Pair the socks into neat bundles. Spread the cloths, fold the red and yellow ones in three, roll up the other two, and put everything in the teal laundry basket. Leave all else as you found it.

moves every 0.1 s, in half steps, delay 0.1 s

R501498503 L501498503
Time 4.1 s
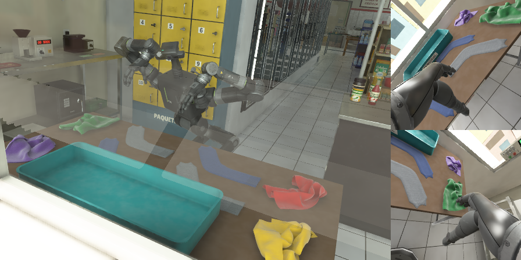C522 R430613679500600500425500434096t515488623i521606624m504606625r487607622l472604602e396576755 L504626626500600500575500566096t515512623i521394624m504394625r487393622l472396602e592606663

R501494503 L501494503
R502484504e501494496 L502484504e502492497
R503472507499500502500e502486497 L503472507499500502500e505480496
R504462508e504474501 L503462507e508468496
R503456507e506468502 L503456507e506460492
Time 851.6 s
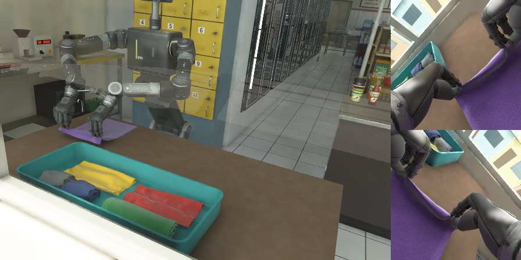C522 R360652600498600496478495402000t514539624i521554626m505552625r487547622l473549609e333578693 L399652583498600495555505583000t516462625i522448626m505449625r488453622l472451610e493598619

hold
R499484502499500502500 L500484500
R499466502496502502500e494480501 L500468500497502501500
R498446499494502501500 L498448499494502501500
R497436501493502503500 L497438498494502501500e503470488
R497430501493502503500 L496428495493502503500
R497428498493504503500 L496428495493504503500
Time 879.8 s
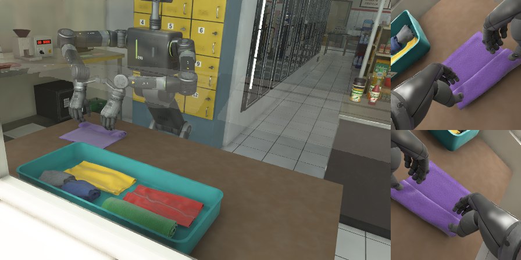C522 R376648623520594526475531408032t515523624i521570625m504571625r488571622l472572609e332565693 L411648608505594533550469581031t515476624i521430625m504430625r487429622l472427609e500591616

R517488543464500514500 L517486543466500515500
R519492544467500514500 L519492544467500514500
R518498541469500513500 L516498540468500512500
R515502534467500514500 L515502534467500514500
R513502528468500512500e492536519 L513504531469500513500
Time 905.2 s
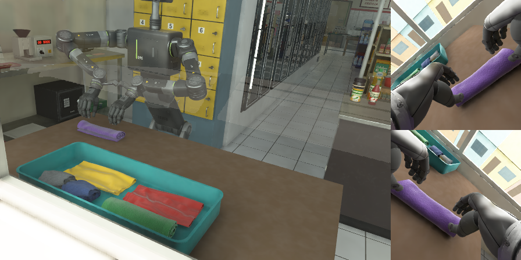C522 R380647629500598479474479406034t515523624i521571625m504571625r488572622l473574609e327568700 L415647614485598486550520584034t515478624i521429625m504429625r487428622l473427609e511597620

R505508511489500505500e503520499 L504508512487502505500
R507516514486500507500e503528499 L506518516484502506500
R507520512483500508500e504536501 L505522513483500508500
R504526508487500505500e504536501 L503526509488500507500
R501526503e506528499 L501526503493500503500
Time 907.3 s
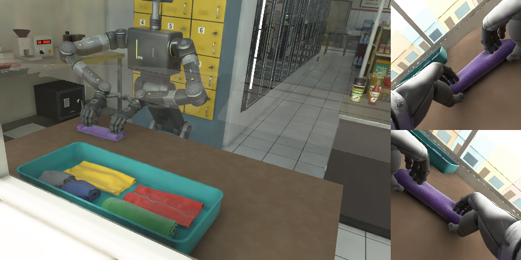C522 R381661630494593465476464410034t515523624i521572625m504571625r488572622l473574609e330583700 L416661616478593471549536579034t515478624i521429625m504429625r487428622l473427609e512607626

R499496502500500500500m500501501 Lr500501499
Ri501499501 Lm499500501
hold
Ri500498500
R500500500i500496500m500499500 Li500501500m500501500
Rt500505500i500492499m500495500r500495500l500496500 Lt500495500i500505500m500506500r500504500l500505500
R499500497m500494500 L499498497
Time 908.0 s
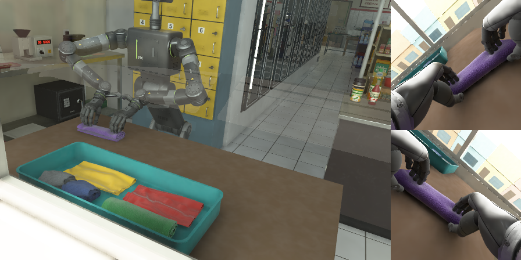C522 R381660630494593465476464410033t515523624i521571626m504571626r488572622l473574609e329583700 L415660616478593471549536579033t515478624i521429625m504429626r487429621l473427609e512607626

R498498496t500505500i500492499m500495500r500495500l500496500 L498498496t500495500i500505500m500506500r500504500l500505500
R496498495t500504500m500495500r500495500l500495500 L496498495t500496500i500505500m500506499r500504500l500505500
R496498495t500504500i499495500m500495500r500495500l500495500 L496498495t500496500i500505500m500506499r500504500l500505500
R499500494t500504500i499495500m500495500r500495500l500495500 L498498496t500496500i500506500m500506500r500504500l500505500
R497500493t500505500i500494500m500494500r500495500l500494500 L498500496t500495500i500506500m500506500r500504500l500505500
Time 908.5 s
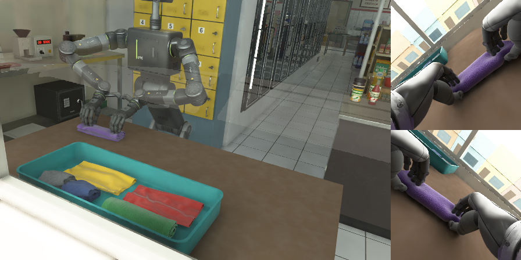C522 R381660629494593465476464410019t515529625i521562626m504563626r488564622l472566609e329582700 L415660614478593471549536579020t515472625i521436626m504437625r487435621l472435609e512606625

R497500493t500505500i500494500m500494500r500495500l500494500 L498500496t500494500i500507500m500506500r500504500l500505500
R496498495t500506500i500493500m500494500r500495500l500494500 L496498495t500493499i500508499m500507499r500504500l500505500
R497500493t499507499i500492499m500494499r500495500l500494500 L496500495t499497499i500509499m500508499r500504500l500505500
R497500493t499503499i500491498m500493499r500495500l500494500 L497500493i500509499m501508499r500504500l500505500
R497500493i500491498m500494499r500494500l500494500 L497500493i500508499m501508499r500504500l500506500
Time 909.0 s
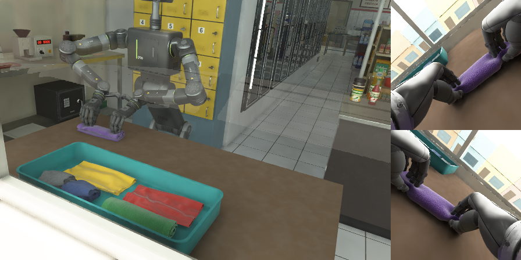C522 R380659628494593465476464410009t515531626i521556627m504556626r488556622l472557610e330582700 L414659613478593471549536579012t516470625i521443626m503443627r487441621l472443609e511606625

Ri499497499m500494500r500494500l500494500 Li500508498m501508498r500504500l500506500
R498502496t500505499m500494499r500494500 Lt499493499i500505499m500504498r500506500l501505500
Rt501515496i499493497m500497498 Lt500478494i499511496m500507496r500508500
Rt503529490i499487494m500494496r500497499 Lt502464486i498517492m501510494
Rt505541482i498481491m501491495 Lt503459481i497521490m501512494
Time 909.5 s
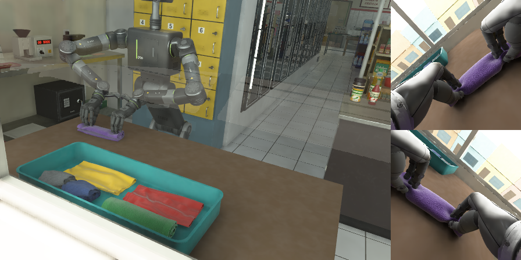C522 R380659627494593465476464410006t514528626i521549625m504550626r487549622l472550610e330582699 L413659612478593471549536579007t517471625i521450625m504448626r487449622l473451610e511606625

Rt505542481i498481491m501491495 Lm501512494
hold
Rt505540481i497480490m500490495 Lt502462482i497522489m501513494
Lt502461482
hold
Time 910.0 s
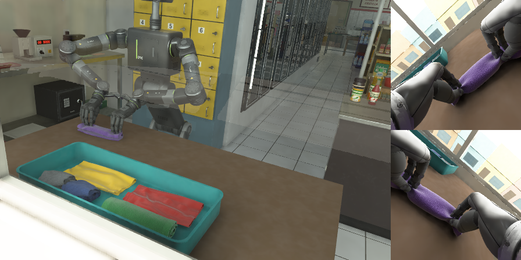C522 R380659627494593465476464410001t515534625i521549625m506550625r487548622l472549610e330582699 L413659612478593471549536579003t518468625i521450625m503449626r487451622l473451609e511606625

Rm499489495 Lt502461481m504512494
R501500503 L503502502503500499500t502461481
R502498508504500498500 L507500507506500499500
R504494512509500497500 L508496513511500495500
R506490516515500496500e495472497 L510492517514500493500
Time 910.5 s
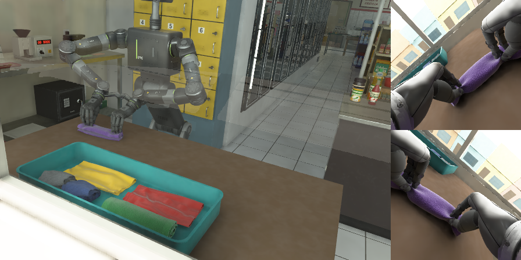C522 R380659627495594466476465409000t516534625i522549625m508550625r487548622l472549610e329582700 L414658613478594473550535580002t518467625i522450626m501450626r487452622l473451609e512605625

R504486515520500492500e497464493 L509486516520500492500
R504482512524500490500e494454494 L507482512524498490500
R500480507527500489500 L504480505525500488500
R499480502527500489500 L500480500525500488500
R497482493527500489500 L499482494527500489500t502460481
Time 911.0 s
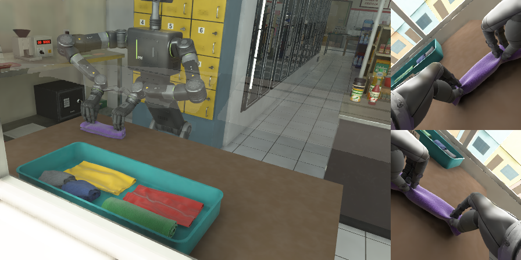C522 R381656631502599483474484405000t516534625i522548625m508549625r487547621l472549610e328572698 L416655617486599490552516584002t518467625i522450626m502451626r487453621l473451609e511601622

R493482488527500489500 L496482488527500489500m503512494e488466482
R492482483527500489500 L495482482527500489500
R491484482527500489500 L492484480527500489500m502513493
R490488479527500489500 L490488479527500489500
R490492479527500489500e513486485 L490492479525500488500
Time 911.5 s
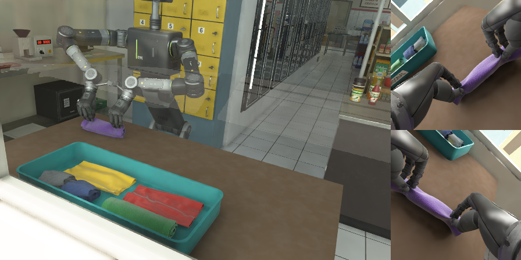C522 R380652628512599507474510404000t516534625i522548625m508549625r487547621l472549610e331561694 L415652614496599514552490585002t520467625i522450626m507450627r487453621l473451609e508593618

R490496479527500489500 L491496477525500488500
R489502478527500489500 L490500476527500489500
R488502475524500490500 L488504475527500489500
R488506475525500488500t504540480 L489506473525500488500t501459480
R490508476525500488500 L491508474524500490500
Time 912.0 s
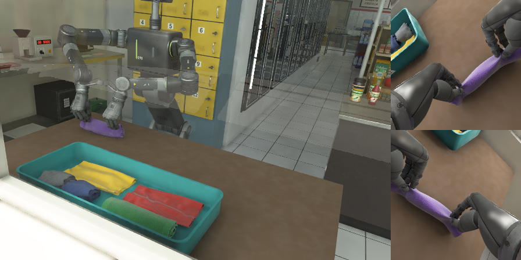C522 R378652622522593530476534409000t516534625i522548625m508549625r487547621l472549610e335560689 L412652608507593537549465579001t519467625i522450625m502453625r487453621l473451609e500591616

R490510476524500490500 L490508476523500491500
R492514480522498493500 L491512477520500492500
R492516480519498493500 L492516480517500492500
R492518483516500494500 L494520484514500493500
R493518488513500495500 L495520487513500495500
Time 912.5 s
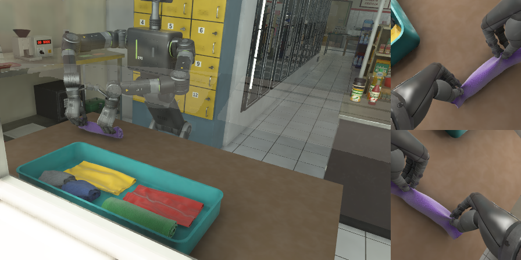C522 R375655617530583548480555418000t515534625i522548625m508549625r487547621l472549610e342569682 L410654602514582555546445570001t519467625i522451625m502453625r487453621l473451609e490591616

R496516492511500495500 L495516489511500495500
R498512496507500497500 L497510493507500497500
R498506499504500498500 L498506499504500498500
hold
hold
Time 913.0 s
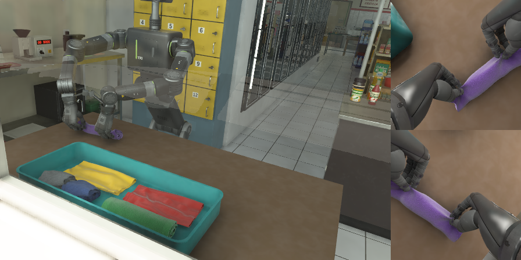C522 R374658614533577555483562424000t515534625i522548625m508548625r487547621l472549610e349576678 L408658600517577562544438565000t519467625i522451625m502453625r487453621l473451609e483593617

L502498501
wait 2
R499498502t504538481i497481490m497491495r500501500 L503496499t501461481i497521490m503509495r500499501l499499500
R497496501499500502500t502521493i499498499m497503500r498514503l497511502 L503492499499498502500t498478492i499504498m501495500r499489503l495488503
R497494501t500487501i500531504m499527503r497533504l498526503 L501492498497498501500t496511500i500474503m500469504r498471503l496471502
R497494501496500502500t500465500i500545501m499545501r498543500l499540498 L501492498494500501500t496533500i500455501m500459502r500457500l501461498
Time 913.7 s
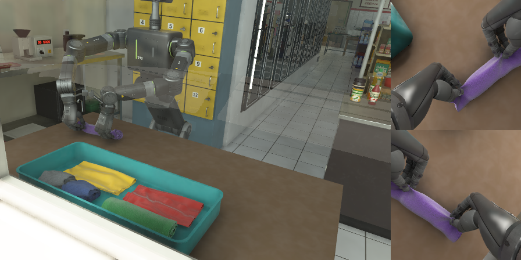C522 R374658614533577555483562424000t515534625i521549625m505549625r487551622l471552610e349576678 L409658600517577562543438565001t519467625i521450626m502452625r487450623l471448610e483593617

R498492499493500503500t500458499i499538498m499539499r502529498l502533495 L498490499493500503500t497542499i499463499m502460498r500465498l502470496e505490496
R499490497491500503500t500473498m499520498l503516496 L498490499492500504500t499528498i499479497m502479497r502480497
R499492497491502503500t500491498i500510497m499511498r502510499l503508497 L498490499492500504500t499509498i500492498m502490498r501490498l502491496
R499490497491500503500t500499500i500504499m500508499r501509498l501506497 L497492498492500504500m501495499r501493498
R499486497489500505500m500507499r500506499e489478505 L498486496489500505500t500499500m500498499r501496499
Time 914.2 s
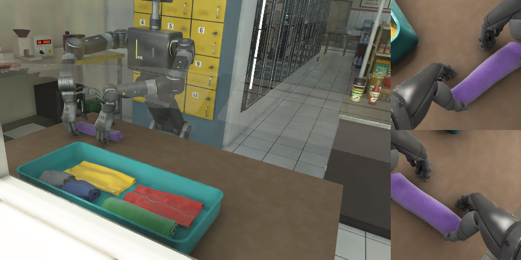C522 R373657613531581550481557420081t515497624i521594625m504593625r487591623l472592608e346574680 L408656599515581557545443569083t515503624i521406626m504405626r487406622l471407608e485591616

R498480499487500505500m500502500r500502499 L499480497487500505500r500499500
R499474502483500508500i500499501m500498501 L501474503483500508500m500501500r500501500
R501470503480500508500m500497501 L502470504480500508500
R501470506476500510500 L503470507476500510500r500501500
R503470509473500511500 L503470509473500511500
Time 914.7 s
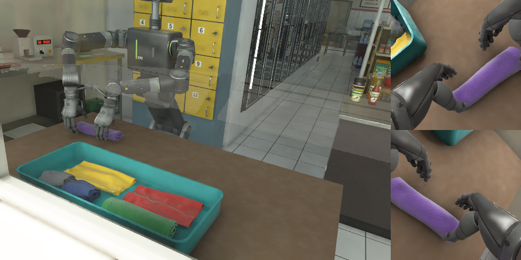C522 R373652612526588539478545413084t515497624i521596625m504597625r487597621l473593608e342566683 L408652598510588546548455576084t515502624i521404626m504404625r488403621l473407608e491589615

R505474513471500511500 L505474513471500511500
R508478517471500511500 L506478516471500511500
R510482524471500511500 L509484523471500511500e535496502
R511486527471500511500e473500530 L511486527472500513500
R511490527472500513500 L511490527472500513500
